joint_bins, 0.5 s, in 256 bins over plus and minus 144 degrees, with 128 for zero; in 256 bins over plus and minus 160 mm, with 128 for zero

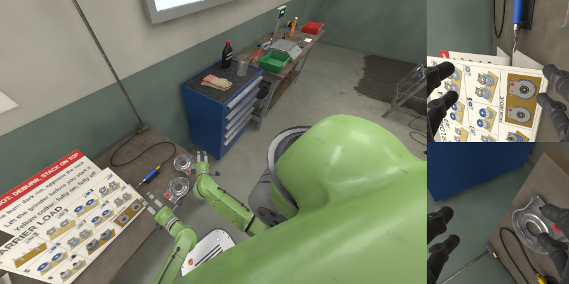R joints -17 -46 43 90 120 57 59, 474 -218 130, 76 -33 -56, -39 46 -80, 94, tips 18 -55 147, 18 55 147, -18 54 147, -18 -55 147. L joints -59 -39 38 74 75 87 -102, 419 88 123, 92 29 -25, -24 -8 -97, 95, tips 19 56 147, 18 -55 147, -18 -55 147, -18 55 147. Torso joints 841. Base. Camera 91 -43 859, 50 -35 -80, -57 -82 0

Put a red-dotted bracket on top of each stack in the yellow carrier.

134 149 134 108 143 154 115 255 128 118 128 128 138 128 128 139 127 128 117 127 136 131 138 128 157 129 104 255 128 139 128 128 118 127 128 118 127 128 138 127 128 128 128 128
